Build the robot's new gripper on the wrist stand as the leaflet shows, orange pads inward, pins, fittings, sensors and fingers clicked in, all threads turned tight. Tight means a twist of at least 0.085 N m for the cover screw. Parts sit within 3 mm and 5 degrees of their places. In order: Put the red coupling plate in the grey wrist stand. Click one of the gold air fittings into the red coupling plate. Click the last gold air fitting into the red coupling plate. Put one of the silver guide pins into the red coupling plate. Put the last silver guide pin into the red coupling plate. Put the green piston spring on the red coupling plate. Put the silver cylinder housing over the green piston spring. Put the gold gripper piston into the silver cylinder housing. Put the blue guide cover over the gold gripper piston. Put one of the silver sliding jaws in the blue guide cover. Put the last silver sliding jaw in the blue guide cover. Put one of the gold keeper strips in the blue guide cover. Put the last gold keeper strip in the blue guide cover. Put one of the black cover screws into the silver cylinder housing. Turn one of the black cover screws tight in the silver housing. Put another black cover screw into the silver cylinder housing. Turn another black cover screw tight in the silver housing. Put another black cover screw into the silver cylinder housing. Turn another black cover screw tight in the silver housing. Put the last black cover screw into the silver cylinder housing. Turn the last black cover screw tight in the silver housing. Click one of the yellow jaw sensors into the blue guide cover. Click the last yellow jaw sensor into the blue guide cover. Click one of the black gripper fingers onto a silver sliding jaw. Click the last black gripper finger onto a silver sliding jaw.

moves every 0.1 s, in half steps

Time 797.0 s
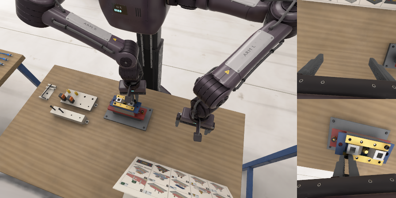C560 R481681351499600500400499502008e420572369 L541676312500600500405500531110e592577357

R501498503500546500500
R504498501500586500500
R504498501498604499500
R504498500498608499500e494534498
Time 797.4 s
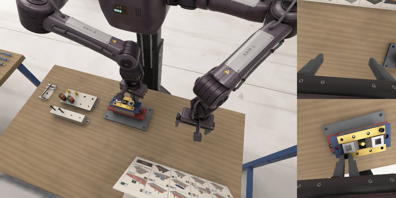C560 R482681351499600500416500554008e418578368 L541676312500600500405500531110e592577357

R503498499500608500500
R503498499500598500510
R500498500498560499506
hold
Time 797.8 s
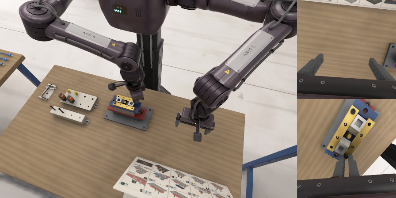C560 R482681350500600500469500595015e417584368 L541676312500600500405500531110e592577357

R499498504500502500500
R499500504500492500500
R498500506500454500500
R495498507500414500500e511470500
